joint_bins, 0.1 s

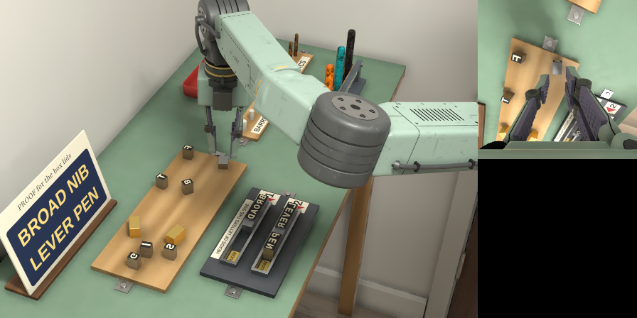R joints -29 106 89 106 74 87 21, 661 -208 869, 0 0 -100, -99 14 0, 25. Torso joints 603. Base. Camera 753 870 1685, -9 -78 -62, -99 10 1

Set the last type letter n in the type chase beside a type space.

135 131 131 125 128 133 127 53 128 128 128 128
